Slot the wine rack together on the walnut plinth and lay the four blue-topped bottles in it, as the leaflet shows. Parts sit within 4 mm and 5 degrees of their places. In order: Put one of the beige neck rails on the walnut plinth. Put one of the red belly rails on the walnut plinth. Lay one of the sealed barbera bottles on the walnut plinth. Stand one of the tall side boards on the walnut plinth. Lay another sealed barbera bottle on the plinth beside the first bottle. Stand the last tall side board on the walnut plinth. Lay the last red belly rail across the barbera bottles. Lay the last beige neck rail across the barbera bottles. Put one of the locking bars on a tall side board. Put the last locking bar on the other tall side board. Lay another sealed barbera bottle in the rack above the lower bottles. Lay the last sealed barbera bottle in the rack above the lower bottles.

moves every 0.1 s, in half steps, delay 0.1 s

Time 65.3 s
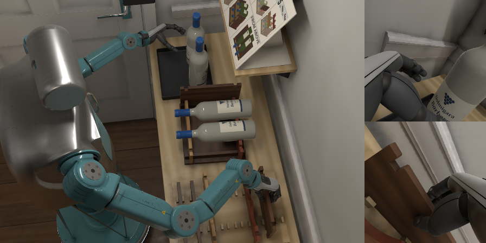C563 R574896371506594466599498512008t515537624i524559625m507560625e497832333 L496890541588541475472500404087t515504624i521402626m504402625e390869485

R502470501
R500474500
R500486500
hold
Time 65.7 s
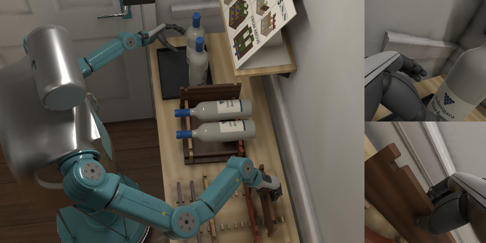C563 R574891371506594466599498512008t515536624i524559625m506559625e498830331 L496889541588541475472500404087t515504624i521402626m504402625e390869485

hold
R496480505500494500500
R491458507500488500500e502478477
R486434510500480500500e503466465
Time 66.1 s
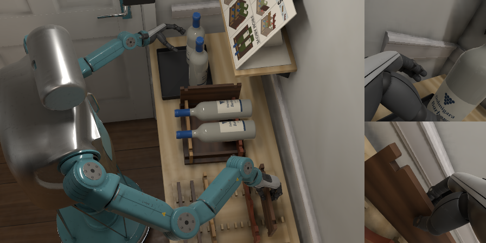C563 R574889371506594466599498514008t515537624i524559625m506559625e498830330 L496890541588541475472500404087t515504624i521402626m504402625e390869485

R482416515500472500500
R477410521500468500500
R472412528500466500500
R466424534500466500500
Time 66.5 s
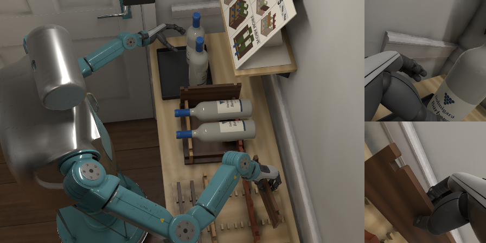C563 R570873374513594468595498532008t515537624i524559625m506559625e498822322 L496889541588541474472500404087t515504624i521402626m504402625e390869485

R464434540500464500500
R460448545499464502500
R456460550499464502500
R452474555500466500500
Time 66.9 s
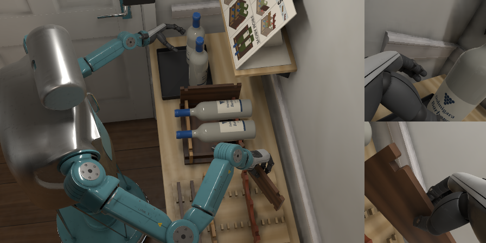C563 R563859383521594472583498556008t515536624i524559625m506559625e498817318 L496889541588541475472500404087t515504624i521402626m504402625e390869485

R450484560502466501500e505492504
R447494563502464501500
R447500563500464500500
R447504561499466502500
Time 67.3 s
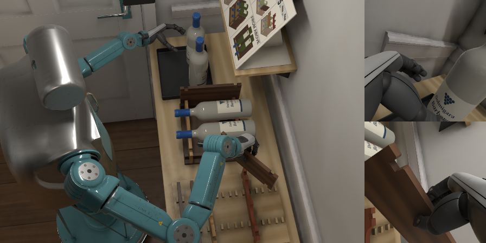C563 R552855396527594479566498575008t515536624i524559625m506559625e498816319 L496890541588541475472500404087t515504624i521402626m504402625e390869485

R450506558501466503500
R456510550502464501500
R459514542500464500500
R465514536500466500500
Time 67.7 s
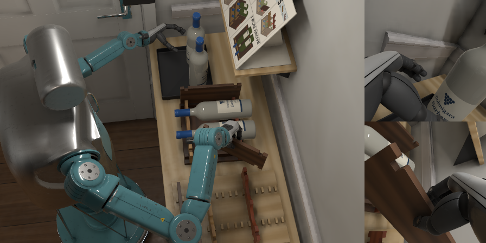C563 R542857408531594487544498590008t515536624i524559625m506559625e499818323 L496890541588541475472500404087t515504624i521402626m504402625e390869485

R469516531502466501500
R476520525502466501500
R478524519500464500500
R480524518500466500500
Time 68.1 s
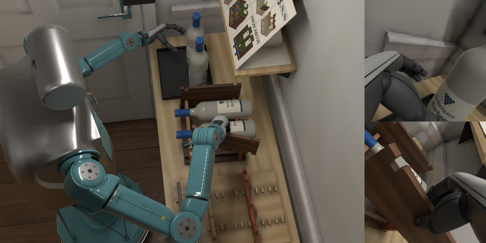C563 R536861415534594496520498598008t515536624i524559625m506559625e500820324 L496890541588541475472500404087t515504624i521402626m504402625e390869485

R481524516500468500500
R484528513500472500500
R490534509500480500500e500504504
R494536504502490501500
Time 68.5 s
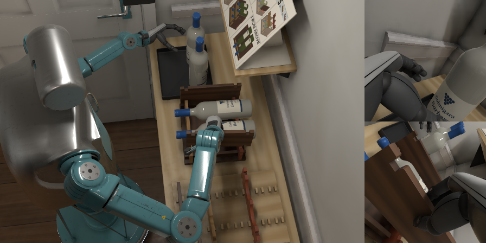C563 R532867419534594503496498600008t515536624i524559625m506559625e499821325 L496890541588541475472500404087t515504624i521402626m504402625e390869485

R497530501502496501500
R498518499500498500500
hold
Ri498493498
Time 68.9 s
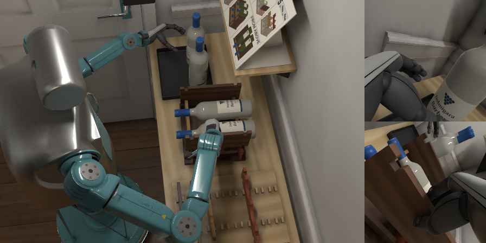C563 R531873420533594506491497600008t515536624i524559625m506559625e499823325 L496890541588541475472500404087t515504624i521402626m504402625e390869485

hold
hold
hold
hold
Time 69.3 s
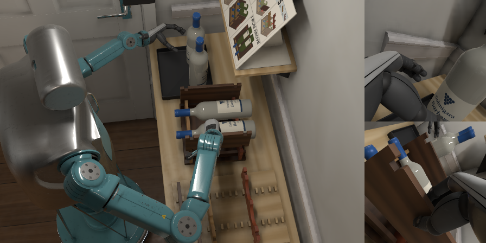C563 R531873420533594506491497600008t515536624i523559626m506559625e499823325 L496890541588541475472500404087t515504624i521402626m504402625e390869485

R501498498
hold
hold
hold
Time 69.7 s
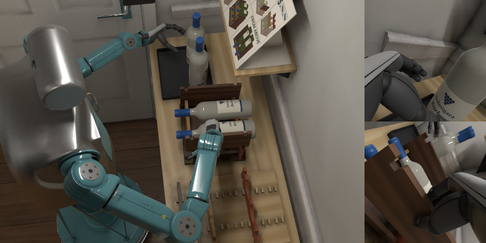C563 R531873420533594506491497600008t515536624i523559626m506559625e499823325 L496890541588541475472500404087t515504624i521402626m504402625e390869485

R499500502499500502500
R499504502499498504500
R499506502497498503500
R498508499
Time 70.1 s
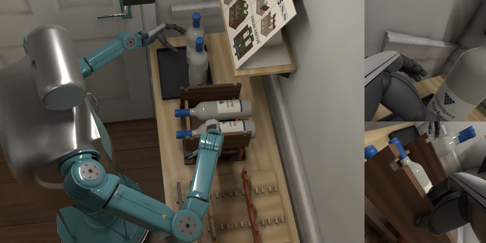C563 R531874420532595505490498599008t515536624i523559626m506559625e499823326 L496890541588541475472500404087t515504624i521402626m504402625e390869485

R497514501
R500522500
R500524500
R500526500
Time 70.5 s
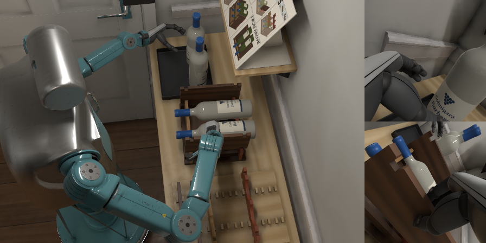C563 R531878420532595504490499599008t515536624i523559626m506559625e499824326 L496890541588541475472500404087t515504624i521402626m504402625e390869485

R497524501
R500520500
R501512498
hold
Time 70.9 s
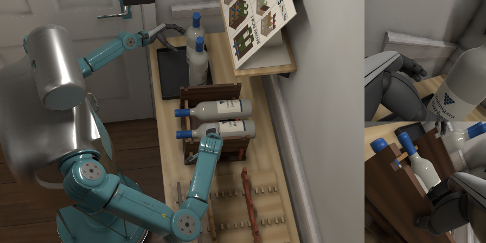C563 R531882420532595505490499599008t515536624i523559625m506559625e498826327 L496889541588541475472500404087t515504624i521402626m504402625e390869485

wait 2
Rt500506498i500497499m500498499
Rt501500500i500499500m500499500
R502500501t500499500i500501500m500501500
R502496501t500498500i500502500m500502500
R500478500t500498500i500503500m500503500
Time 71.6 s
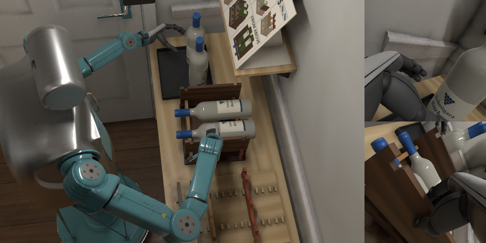C563 R531882420532595504490499599010t515534625i523560626m506560625e498826327 L496890541588541475472500404087t515504624i521402626m504402625e390869485

R500458500t500498500i500503500m500503500
R501446496502504501500t500494500i500505500m500505500
R505442493503508503500
R511454483504514506500
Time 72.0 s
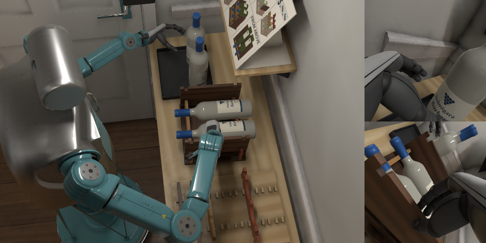C563 R531873419531595505492498600019t515530625i523564626m506564625e499823326 L496889541588541475472500404087t515504624i521402626m504402625e390869485

R516470474505522508500
R519478466507528509500
R523478462507532509500
R525478460507534509500
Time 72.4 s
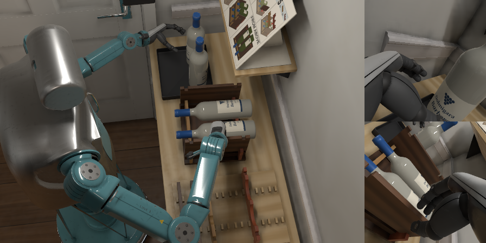C563 R534867413527596504509493599023t515528625i523566626m506566625e498821321 L496890541588541474472500404087t515504624i521402626m504402625e390869485

R525478460509534510500
R526482459508534512500
R524484458508534512500e489484472
R524488460507534511500
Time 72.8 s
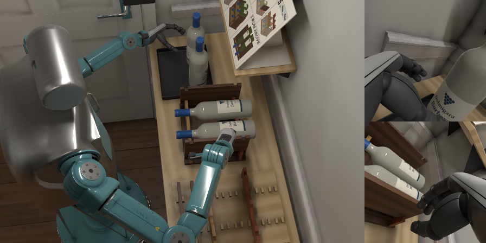C563 R539862405520598504535489593023t515528625i523566626m506566625e495819314 L496889541588541474472500404087t515504624i521402626m504402625e390869485

R524490460507534509500
R524494460509534510500
R526498459509534510500
R526504459507532511500
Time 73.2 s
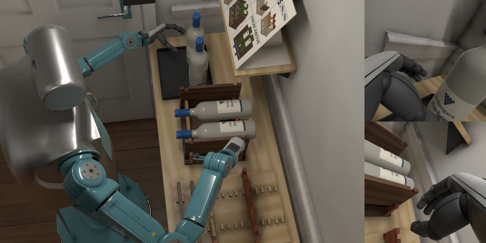C563 R544861396513599506558487580023t515528625i523566626m506566625e492816309 L496889541588541475472500404087t515504624i521402626m504402625e390869485

R526508459507534511500
R524518460509534510500
R524526460509534510500
R524536458507534509500
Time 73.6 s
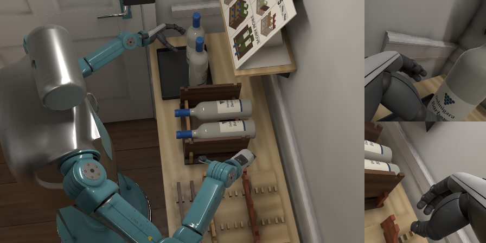C563 R549863387508599510577488563023t515528625i523566626m506566625e489816305 L496890541588541475472500404087t515504624i521402626m504402625e390869485

R524544458507534509500
R524554460507534509500
R524562460509534510500
R524570458508534512500
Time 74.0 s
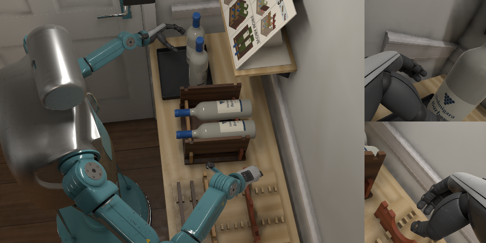C563 R554873378503599514591491540023t515528625i523566626m506566625e487819304 L496889541588541475472500404087t515504624i521402626m504402625e390869485

R524570460507532511500
R522566463507530509500
R518558468506526507500
R516546480503518503500e502514511
